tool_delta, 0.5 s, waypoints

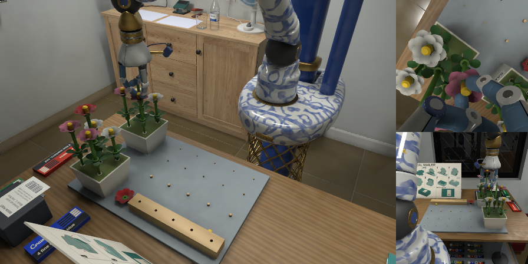R -172 406 747, 0 100 1, -43 1 -90, 22, tips 0 29 103, 13 6 149, -13 7 149. Base. Camera 1426, 0 60 80, 100 1 0

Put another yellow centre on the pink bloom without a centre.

R500500500500500500504t500500499i503501500m497501500
